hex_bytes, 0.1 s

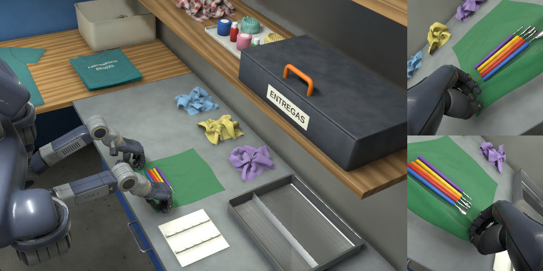R -112 1113 1022, 1 100 1, 84 -1 54, 0, tips 15 44 121, 20 56 124, 5 55 123, -12 53 122, -28 55 109. L -217 1111 1214, 0 100 0, -92 0 -40, 8, tips 15 -37 124, 21 -64 126, 4 -55 125, -13 -55 122, -28 -58 109. Base. Camera 1126, 2 62 79, 100 -4 0

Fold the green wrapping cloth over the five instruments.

800800800800800800FFF8008008008077F07FA7FD7F37FC800800800800800800800800800800800800FFF800800800800800800800812800800813800800813800800800800
